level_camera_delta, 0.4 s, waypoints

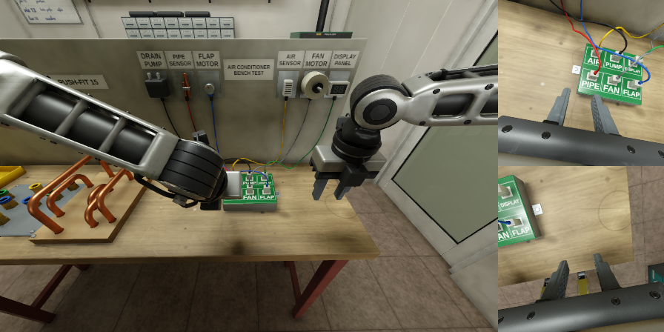R 179 282 258, 0 100 9, 100 0 2, 41. L -70 302 280, -1 82 58, 100 0 1, 35. Base. Head -2 38. Camera 1286, 0 62 79, 100 0 0

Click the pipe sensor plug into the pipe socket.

R500500500500500500500 L448490485465500500502 B500500500
